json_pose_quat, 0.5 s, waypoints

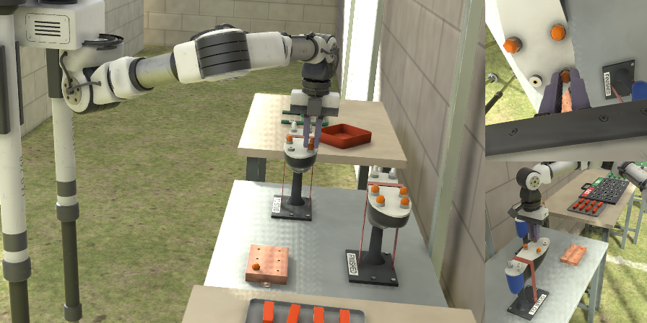R 720 152 913, 0 0 -100, 100 -1 0, 13. Base. Camera 694 -1419 1390, -8 94 -32, 99 10 5
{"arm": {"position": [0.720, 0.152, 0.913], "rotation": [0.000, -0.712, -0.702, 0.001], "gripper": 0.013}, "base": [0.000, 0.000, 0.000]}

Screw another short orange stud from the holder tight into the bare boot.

{"arm": {"position": [0.720, 0.151, 0.913], "rotation": [0.004, -0.722, -0.692, -0.001], "gripper": 0.028}}
